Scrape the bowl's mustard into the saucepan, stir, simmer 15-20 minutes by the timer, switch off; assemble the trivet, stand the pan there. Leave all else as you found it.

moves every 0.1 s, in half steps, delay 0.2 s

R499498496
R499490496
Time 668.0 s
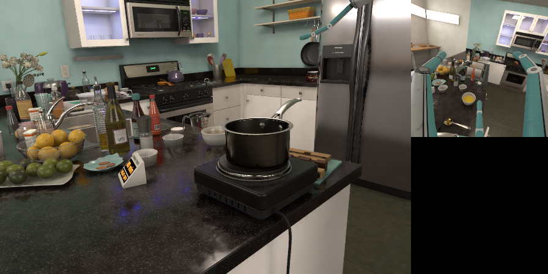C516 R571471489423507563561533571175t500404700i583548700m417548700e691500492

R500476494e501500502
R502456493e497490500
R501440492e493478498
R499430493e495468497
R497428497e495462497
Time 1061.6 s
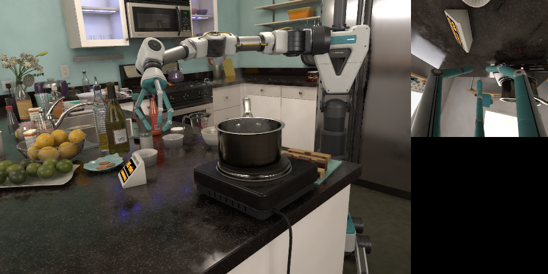C516 R460552467510573433598482496037t500475699i521513699m478513699e510494586

hold
hold
hold
hold
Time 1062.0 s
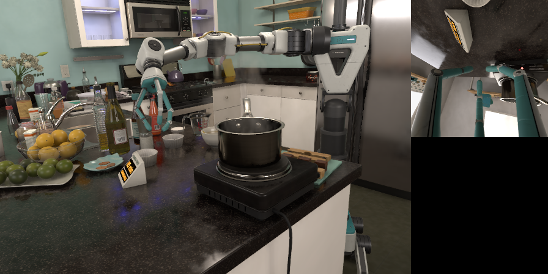C516 R460552467510573433598482496037t500475699i521513699m478513699e510494586

hold
hold
hold
hold
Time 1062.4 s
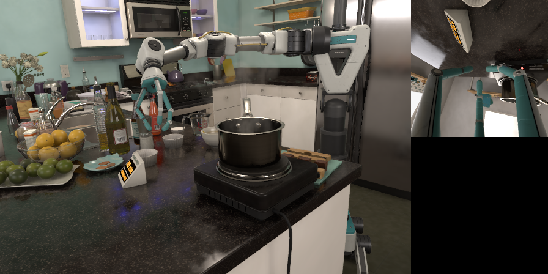C516 R460552467510573433598482496037t500475699i521513699m478513699e510494586

hold
hold
hold
hold
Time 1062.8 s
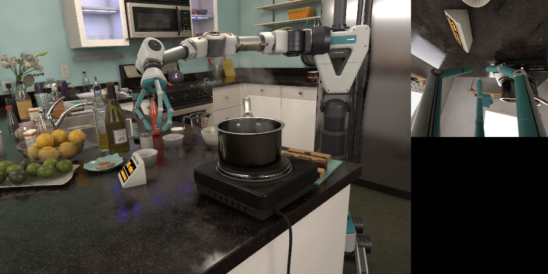C516 R460552467510573433598482496037t500475699i521513699m478513699e510494586

hold
hold
hold
hold
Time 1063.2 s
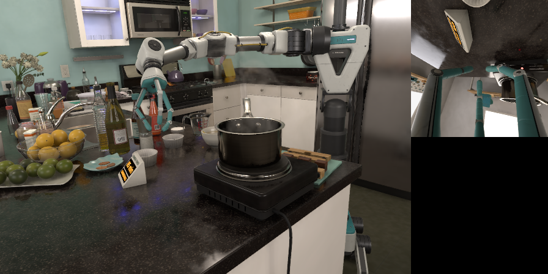C516 R460552467510573433598482496037t500475699i521513699m478513699e510494586

hold
hold
hold
hold
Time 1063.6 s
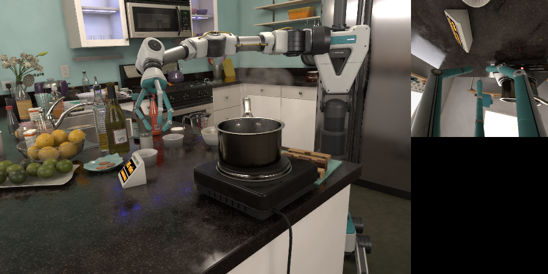C516 R460552467510573433598482496037t500475699i521513699m478513699e510494586

hold
hold
hold
hold
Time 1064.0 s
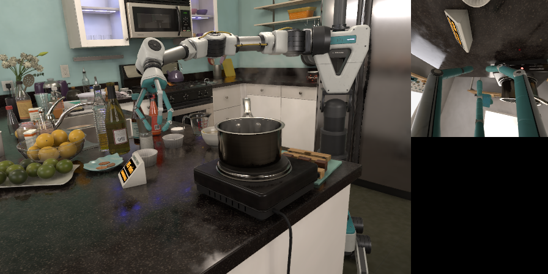C516 R460552467510573433598482496037t500475699i521513699m478513699e510494586

hold
hold
hold
hold
